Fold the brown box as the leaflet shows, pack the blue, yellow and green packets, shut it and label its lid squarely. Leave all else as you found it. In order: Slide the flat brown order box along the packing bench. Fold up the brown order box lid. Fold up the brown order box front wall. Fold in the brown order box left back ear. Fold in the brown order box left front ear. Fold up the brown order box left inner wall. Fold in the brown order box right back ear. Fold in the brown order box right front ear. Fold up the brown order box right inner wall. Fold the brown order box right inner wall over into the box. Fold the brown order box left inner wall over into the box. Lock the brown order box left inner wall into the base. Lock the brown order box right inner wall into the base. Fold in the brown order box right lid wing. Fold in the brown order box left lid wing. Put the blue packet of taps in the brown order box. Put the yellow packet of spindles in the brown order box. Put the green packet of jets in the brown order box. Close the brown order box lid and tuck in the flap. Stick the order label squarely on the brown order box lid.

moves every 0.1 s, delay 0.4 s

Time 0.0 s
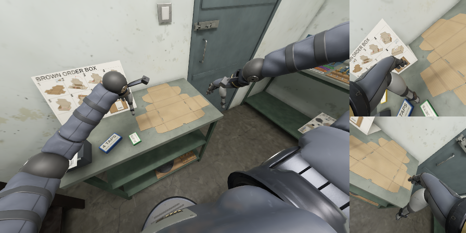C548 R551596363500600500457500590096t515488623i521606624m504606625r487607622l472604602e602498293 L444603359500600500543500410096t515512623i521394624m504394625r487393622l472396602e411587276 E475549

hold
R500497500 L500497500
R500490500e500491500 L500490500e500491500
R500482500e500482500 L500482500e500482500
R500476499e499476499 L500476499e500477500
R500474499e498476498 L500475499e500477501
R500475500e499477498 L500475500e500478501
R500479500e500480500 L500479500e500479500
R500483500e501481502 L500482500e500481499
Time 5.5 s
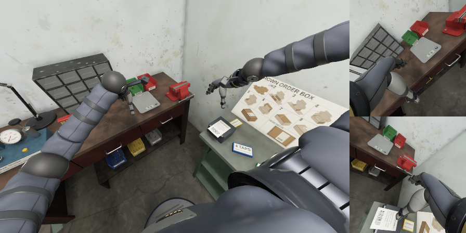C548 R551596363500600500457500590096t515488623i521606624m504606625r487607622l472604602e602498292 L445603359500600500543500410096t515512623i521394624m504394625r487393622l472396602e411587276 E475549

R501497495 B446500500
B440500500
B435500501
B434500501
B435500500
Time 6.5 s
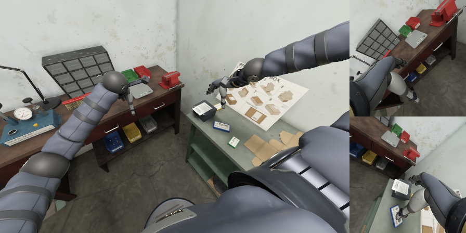C548 R551595363500600500457500590096t515488623i521606624m504606625r487607622l472604602e603498290 L444602359500600500543500410096t515512623i521394624m504394625r487393622l472396602e412587274 E475549

B484500500
B494500499
B500500495
B501500487
B500500478
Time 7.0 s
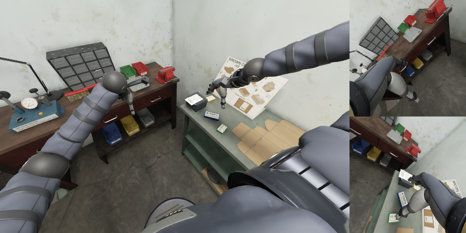C548 R551595363500600500457500590096t515488623i521606624m504606625r487607622l472604602e602498293 L444602359500600500543500410096t515512623i521394624m504394625r487393622l472396602e410587277 E475549

B500500470
R503499498 L503498498 B500500463
B500500457
B500500450
R500500500 L500500501 B500500444
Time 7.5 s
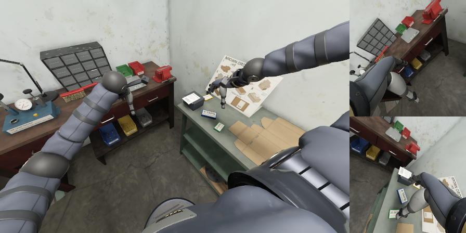C548 R551596363500600500457500590096t515488623i521606624m504606625r487607622l472604602e603498291 L445603358500600500543500410096t515512623i521394624m504394625r487393622l472396602e412587277 E475549

R501500499 B500500438
B500500434
B500500429
L501500500 B500500425
B500500421
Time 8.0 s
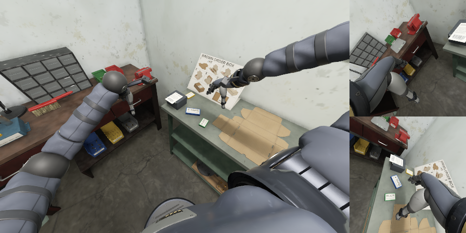C548 R552596363500600500457500590096t515488623i521606624m504606625r487607622l472604602e604498290 L445603359500600500543500410096t515512623i521394624m504394625r487393622l472396602e413587279 E475549

R501500499 B500500419
B500500417
B500500416
B500500416
B500500416
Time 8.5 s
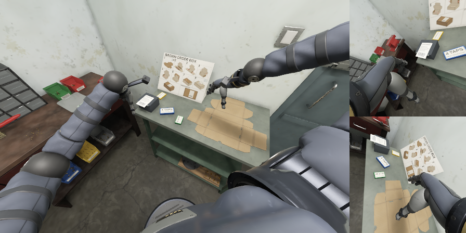C548 R552596363500600500457500590096t515488623i521606624m504606625r487607622l472604602e604498289 L445603359500600500543500410096t515512623i521394624m504394625r487393622l472396602e413587280 E475549

B500500417
B500500418
B500500421
B500500425
B500500429
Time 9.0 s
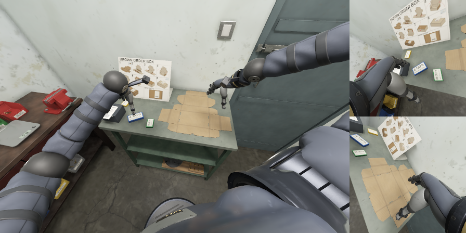C548 R552596363500600500457500590096t515488623i521606624m504606625r487607622l472604602e604498289 L445603359500600500543500410096t515512623i521394624m504394625r487393622l472396602e413587280 E475549

R499499500 B500500433
B500500438
B500500444
L499500499 B500500451
B500500457
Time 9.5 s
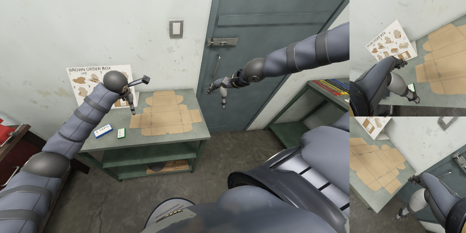C548 R552596363500600500457500590096t515488623i521606624m504606625r487607622l472604602e604498290 L445603359500600500543500410096t515512623i521394624m504394625r487393622l472396602e412587279 E475549

R498500500 L498500500 B500500464
B500500471
L499500500 B500500479
R499499500 L499500499 B500500487
R498499500 L498500499 B500500494
